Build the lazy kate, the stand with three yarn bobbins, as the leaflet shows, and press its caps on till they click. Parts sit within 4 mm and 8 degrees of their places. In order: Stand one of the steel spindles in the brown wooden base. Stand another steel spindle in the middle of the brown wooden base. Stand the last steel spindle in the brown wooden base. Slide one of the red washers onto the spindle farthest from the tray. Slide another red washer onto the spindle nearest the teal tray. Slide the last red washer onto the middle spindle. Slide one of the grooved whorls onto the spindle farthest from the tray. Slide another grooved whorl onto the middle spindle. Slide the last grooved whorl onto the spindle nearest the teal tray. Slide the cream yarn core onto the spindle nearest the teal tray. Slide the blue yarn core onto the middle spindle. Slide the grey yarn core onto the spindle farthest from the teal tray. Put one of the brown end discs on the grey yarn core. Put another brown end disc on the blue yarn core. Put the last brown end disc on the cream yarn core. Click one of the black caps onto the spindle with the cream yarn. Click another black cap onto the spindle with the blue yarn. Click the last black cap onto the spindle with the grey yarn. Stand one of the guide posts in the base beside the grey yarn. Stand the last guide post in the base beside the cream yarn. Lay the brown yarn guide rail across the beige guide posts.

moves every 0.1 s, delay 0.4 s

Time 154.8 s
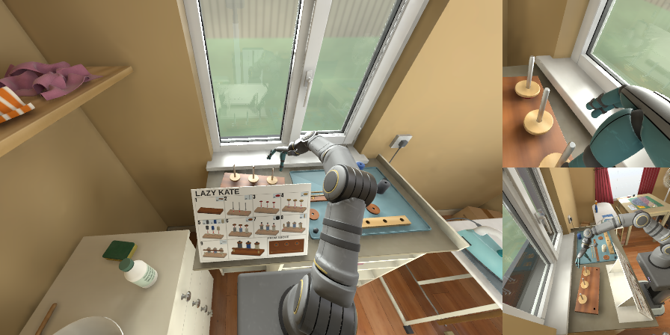C544 R529638397466592482448498585081t513489603i518589604m504588606e556575310

R540501474503502494500t500505500i500498500m500498500
R550510468503502492500t500501500m500499500
R553513465503502492500t500502500i501500500
R554515464504502491500t500506500i500496500m500498500e508483474
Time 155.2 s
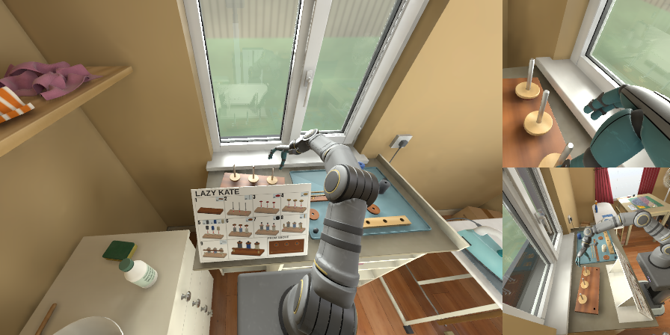C544 R530635397466592482448498585067t513500605i518580606m504580605e557573308

R554515464504502491500t500502500i500498500m500496500
R554515464503502491500t500503500m500499500
R554515464503501492500t500507500i500496500m500497500
R554515464503501492500t500499500i500498500
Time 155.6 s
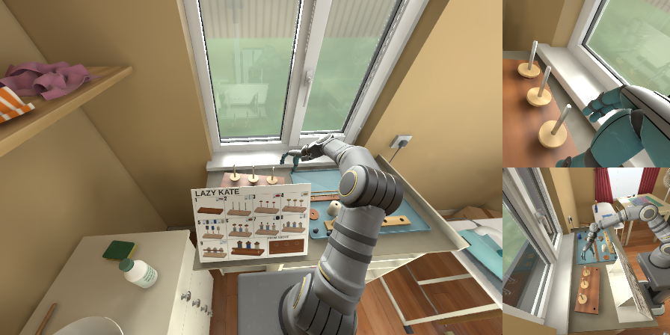C544 R544636388473595487450498587061t513504605i518577606m504577605e560567300

R554515465503502492500
R554515465503502491500
R554515465503502491500
R552514465504502491500
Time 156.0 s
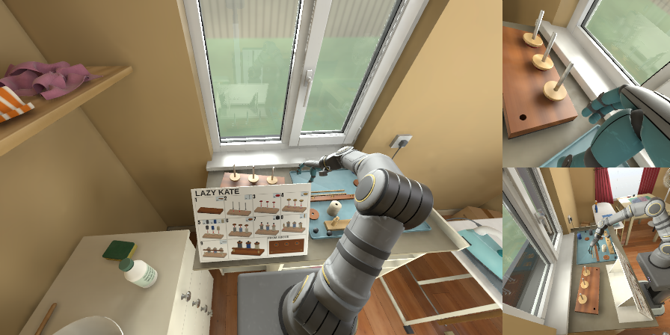C544 R562640381483598492452499587054t513508605i518574606m504575605e562560297

R547515469503502493500
R536518476502501494500
R524518485
R512513492501500498500
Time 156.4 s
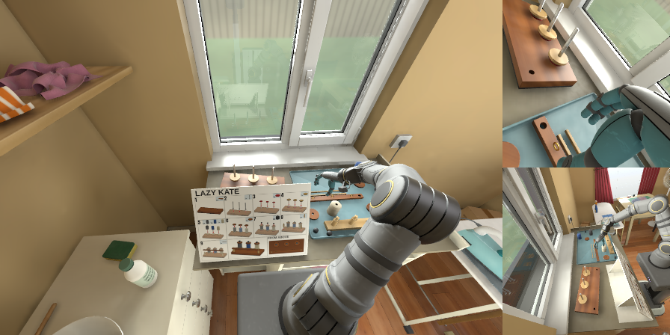C544 R580645370492600496453499588054t513506605i518572606m504573605e566559291

R505506497
hold
hold
hold
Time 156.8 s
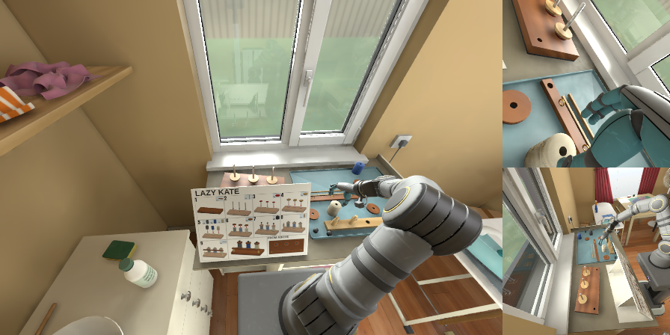C544 R594650361499600500454500589054t513506605i518572606m504573605e570560288

hold
R500505501
R500511501
R499518501
R500522500
R500523500
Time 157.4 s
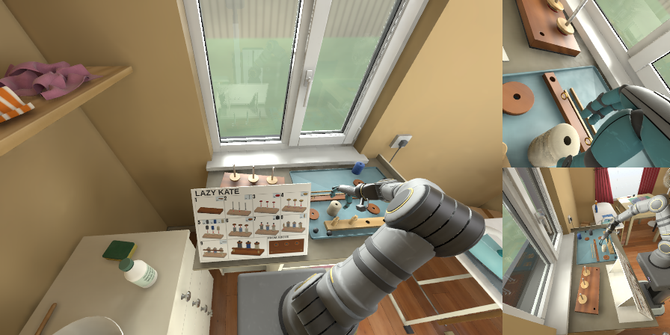C544 R595652360500600500455499589054t513506605i518572606m504573605e571560288

R500521500
R500514501
hold
hold
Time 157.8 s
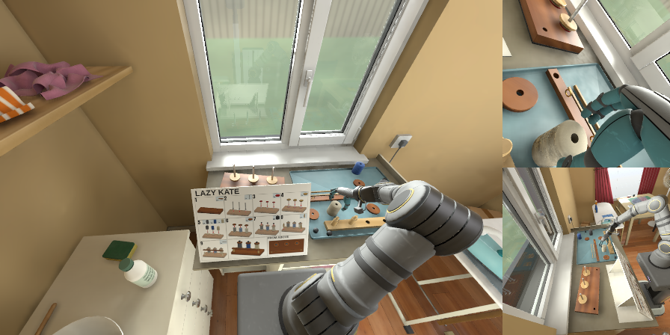C544 R595657361500600500455499589054t513506605i518572606m504573605e573562289

Rt500502500i500499500m500497500
Rt500505500i500496500m500495500
hold
Rt500504500i500496500m500495500
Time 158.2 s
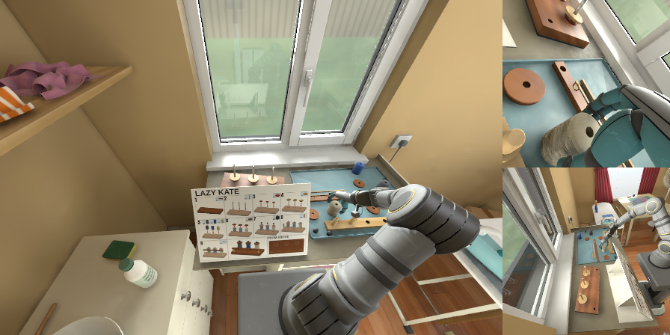C544 R595662361499600500455499589054t513506605i518572606m504573605e576565290

Rt500504500i500496500m500495500
Rt500504500i500495500m500495500
Rt500504500i500495500m500495500
Rt500499500i500498500m499500500
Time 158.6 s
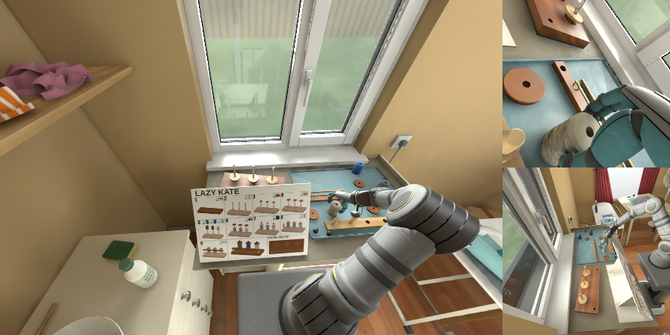C544 R595663361500600500455499589047t513510605i518569606m504569605e576565290

Rt500505499i500497499m500499499
Rt500511499i500495499m500498499
Rt501515498i500492499m500496499
hold
Rt501514498i499490499m500494499
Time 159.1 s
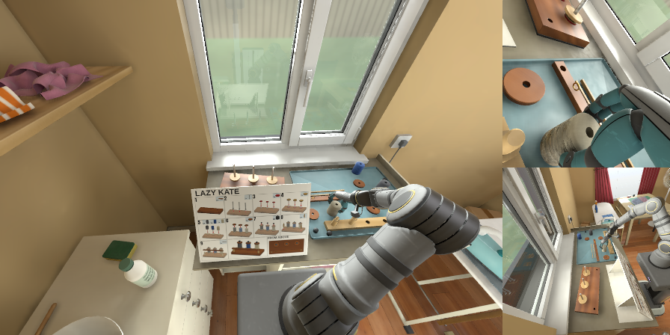C544 R595662361500600500455499589041t513511605i518565606m504565605e576565290

hold
hold
R500488500i500491498
R498476501
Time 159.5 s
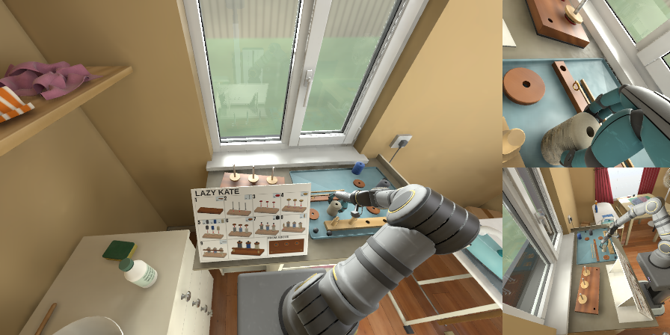C544 R595663361500600500455499589039t513513604i518565605m503565605e576565290

R491463507
R480458514499501500500
R467461523
R458467529
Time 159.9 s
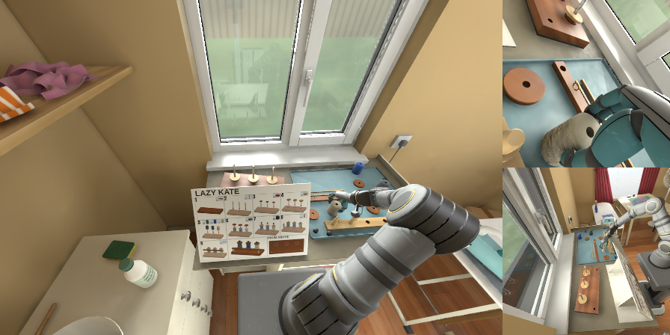C544 R595662361499600500455499589039t513513605i517564606m503564605e575564290

R452472533500501500500
R450473535
R450473536
R450474536
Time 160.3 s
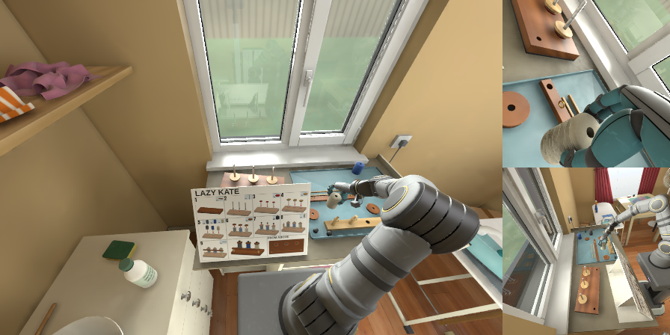C544 R590649364500600500455500589039t513513605i518564605m503564605e568559289

R450474536500501500500
R450474536
R450474535
R450474535501501500500
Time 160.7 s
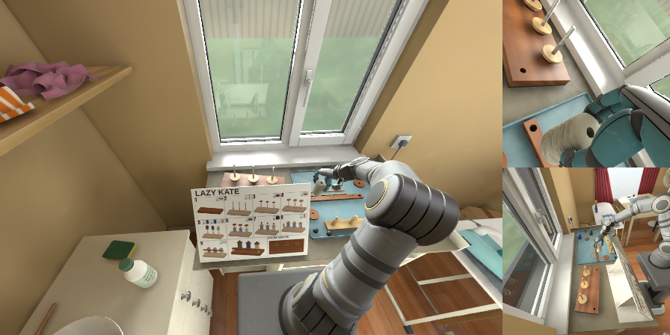C544 R574640375500600500456500590039t513513605i518564605m503564605e560556291

R450474535501501500500
R450474535
R451474535500501500500
R454477533500501500500
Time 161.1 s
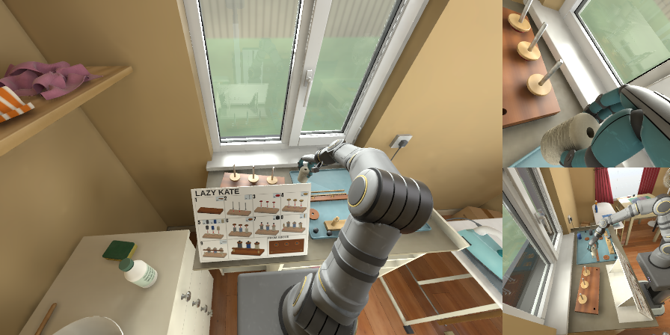C544 R557632387500600499457501590039t513513605i518564605m503564605e554555294

R462486527
R472496519501501500500
R485502511
hold
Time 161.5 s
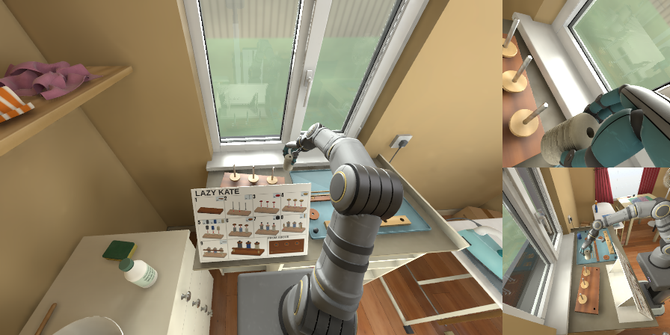C544 R540623398500600499458501591039t513513605i518564605m503564605e548558300

hold
R500500500
hold
hold
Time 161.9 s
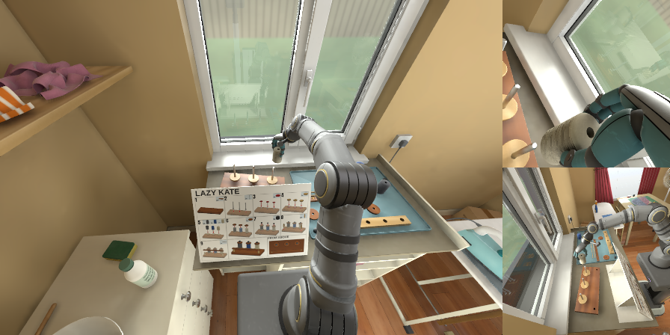C544 R530620405501600499459501591039t513513605i518564605m503564605e544561306

R497507495
R494514491500500499500
R493519489
R494518491
R497516495
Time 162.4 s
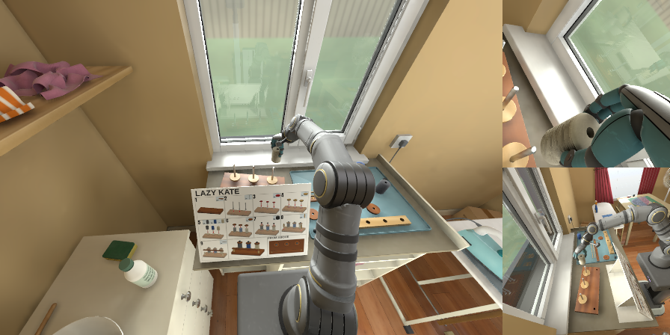C544 R529620406500600500459500591039t513513605i518564605m503564605e544561306

R499514498
R500510500
hold
hold
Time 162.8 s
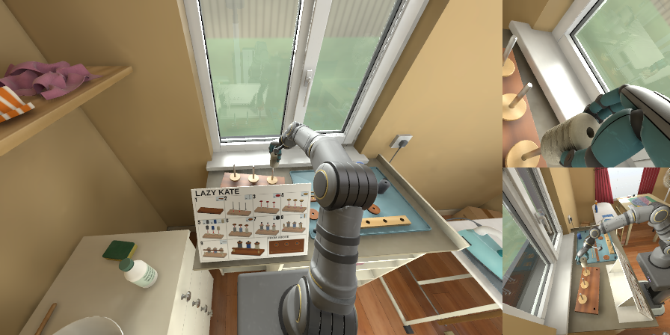C544 R527626403501600500459500591039t513513605i518564605m503564605e543560304

hold
hold
R501510500
R501522500
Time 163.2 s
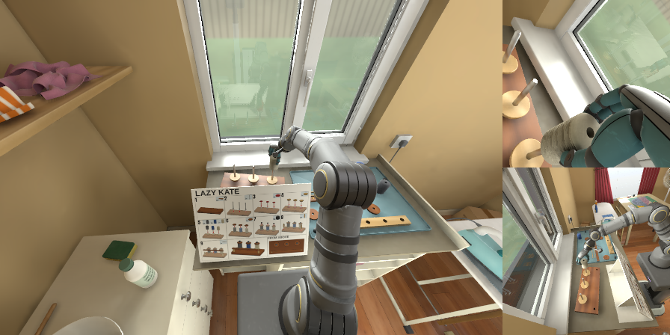C544 R527630403501600500459501591039t513513605i518564605m503564605e543560305

R501536500
R500541500
R500542500
R500537500
R501529500
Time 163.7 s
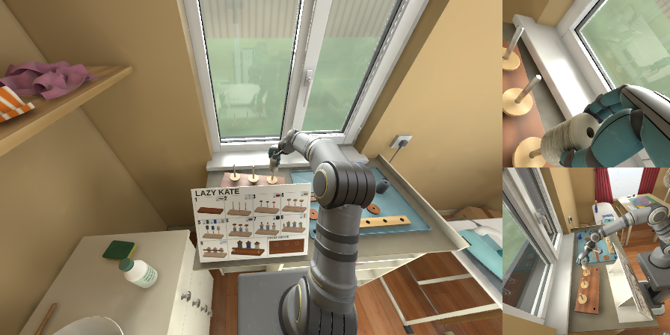C544 R527634403501600500459501591039t513513605i518564605m503564605e544561306

R501521500
R501512500
hold
hold
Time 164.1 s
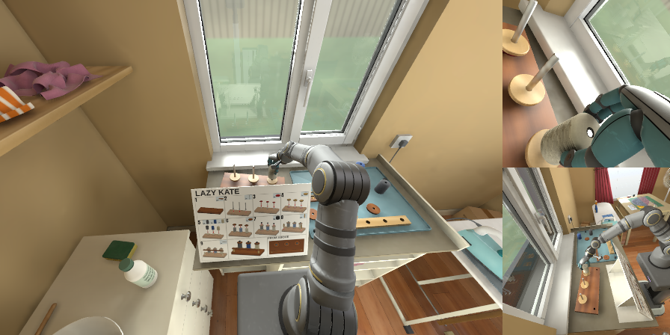C544 R527647403501600500459501591039t513513605i518564605m503564605e545565310

hold
Rt501511498i499494499m500496499
Rt500504500i500498500m500499500
Rt500499500i500501500m500501500
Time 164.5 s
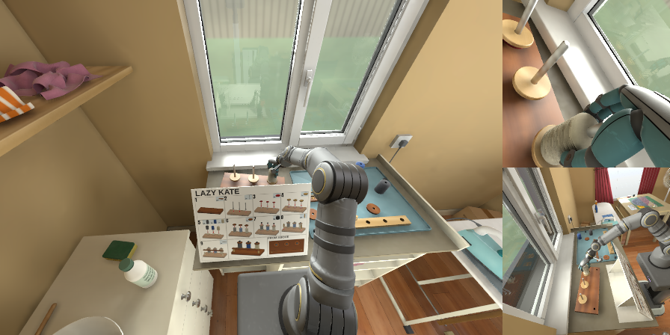C544 R527651403501600500459501591039t513513605i518564605m503564605e546566312

Rt500499500i500501500
Rt500498500i500502500m500502500
Rt500498500i500502500m500503500
Rt500495500i500506500m500506500
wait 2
Rt500499500
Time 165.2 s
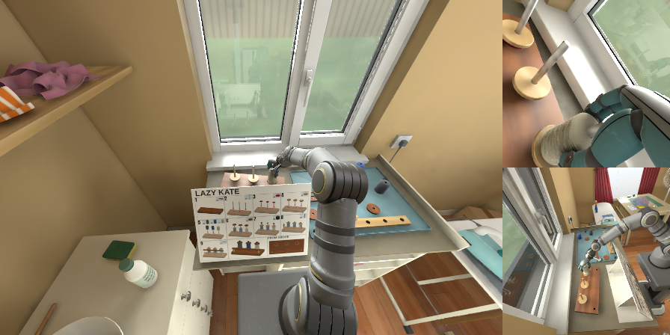C544 R527651403501600500459501591043t513511605i518566605m503566605e546566312

hold
hold
R500491500
R500481500
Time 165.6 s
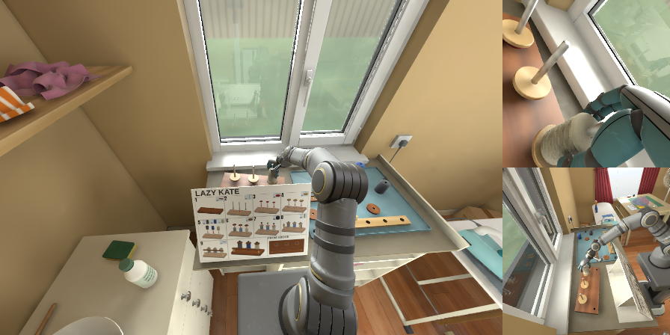C544 R527651403501600500459501591053t513506605i518572605m503571605e546566312

R500468500
R500461500
R501460500
R501465500
R501477500
R500488500
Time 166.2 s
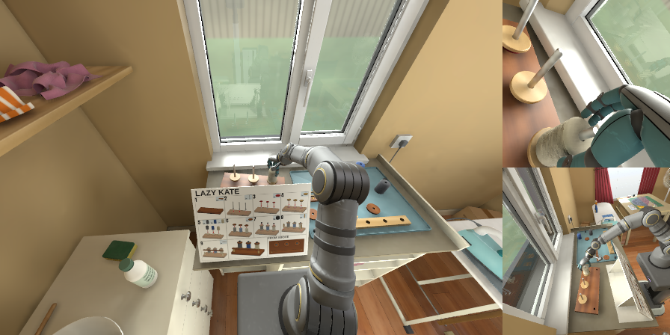C544 R527647402501600500459501591053t513506605i518572605m503571605e545565310

hold
hold
hold
B500497500
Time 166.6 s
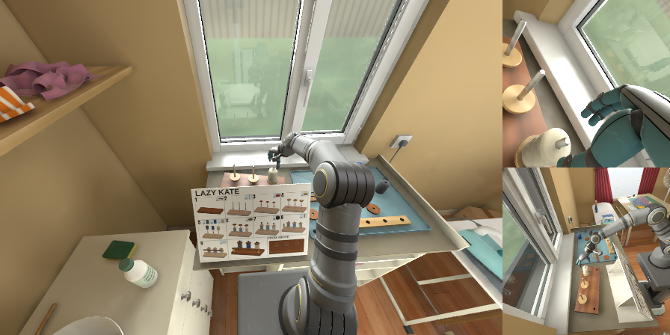C544 R527635403501600500459500591053t513506605i518572605m503571605e544561306

B500489500
B500477500
B500464500
B500453500
B500445499
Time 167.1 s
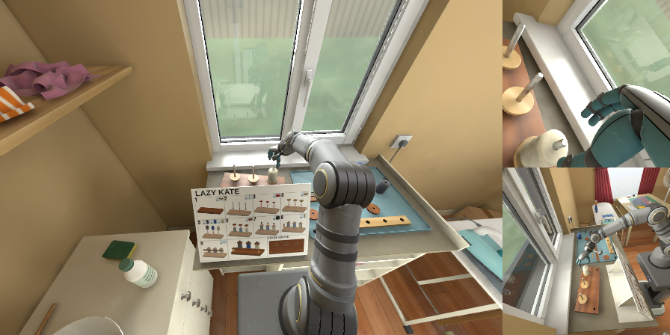C544 R527634402501600500459501591053t513506605i518572605m503571605e544561306

B500438499
B499434500
B499432500
B500433500
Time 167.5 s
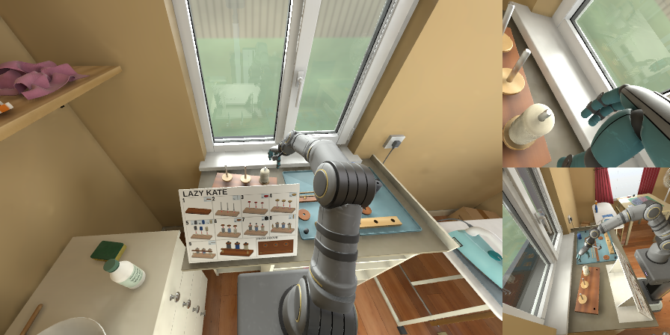C544 R535639402501600500460501592053t513506605i518572605m503571605e552566305

B500436499
B500442499
B500450500
B500460500
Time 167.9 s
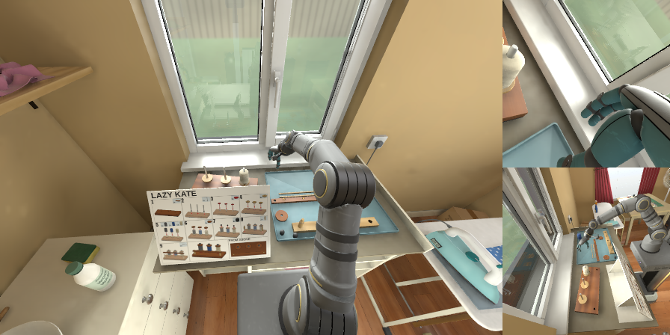C544 R532636400501600500460501592053t513506605i518572605m503571605e547563304

B500471500
B500484500
hold
hold
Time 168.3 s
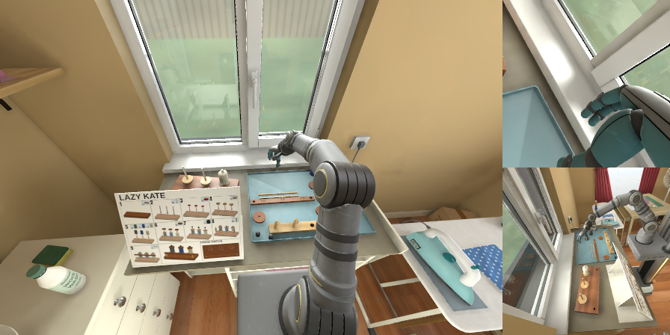C543 R531632402501600500460500592053t513506605i518572605m503571605e546559305

hold
hold
hold
hold
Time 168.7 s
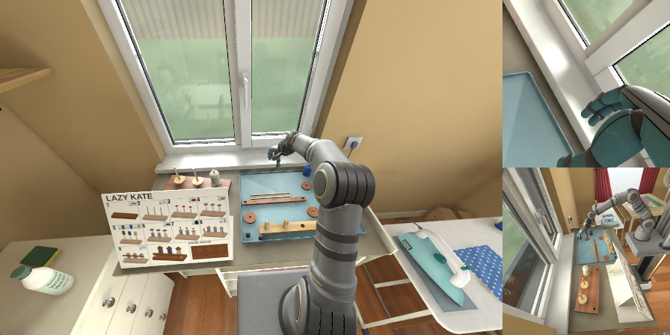C544 R526635400501600500459501591053t513506605i518572605m503571605e543562303

hold
R511502504500503500500t500499500i500501500m500502500
R522505508500507500500
R537510514500512500500
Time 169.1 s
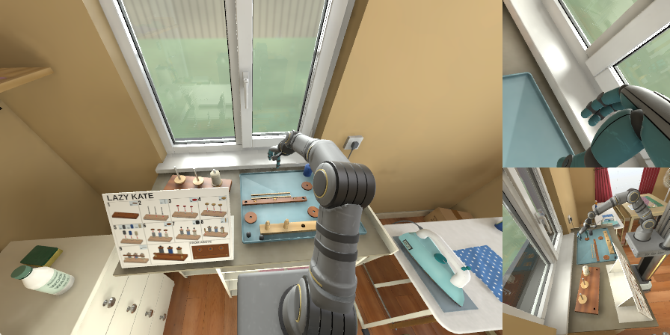C545 R527637395501600500459501591053t513506605i518572605m503571605e543564299

R548512518500515500500
R555515520500518501500
R560516522501519501500
R560517522501519500500
R560517522501519500500
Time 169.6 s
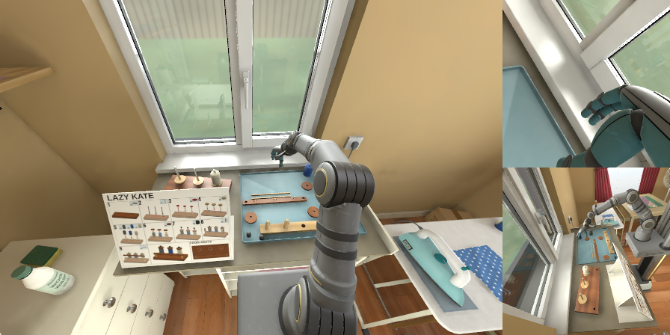C545 R532638397501600500465501594055t513506605i518573605m503573605e544565300

R560516522500519500500
R559516521500519500500
R555515520500518500500
R547514517501515500500
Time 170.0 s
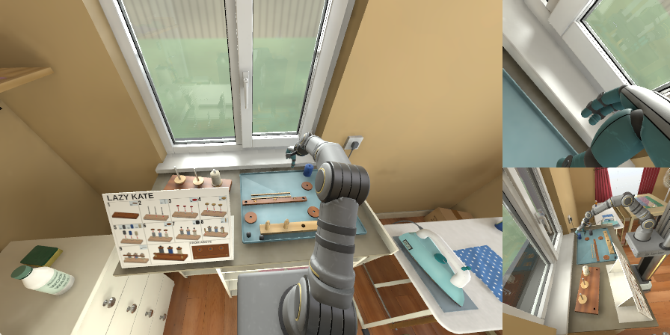C545 R551643405500600500486500599055t513506605i518573605m503573605e548571306

R535516513501511500500
R523517509501507499500
R513513504
R506507502
